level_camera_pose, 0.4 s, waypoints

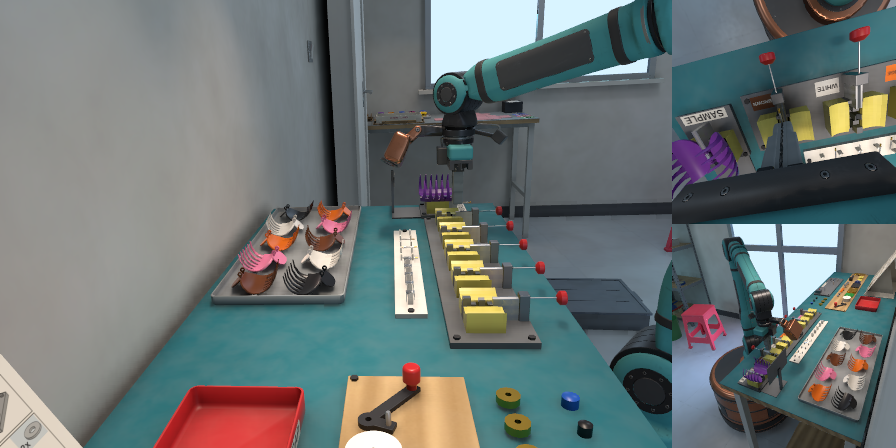R 249 292 1101, 0 100 0, -10 0 -99, 1. Camera 365, -2 29 96, 100 5 0
R562573525500600500490500401001

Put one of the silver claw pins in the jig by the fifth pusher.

R562578525500600500490500401000
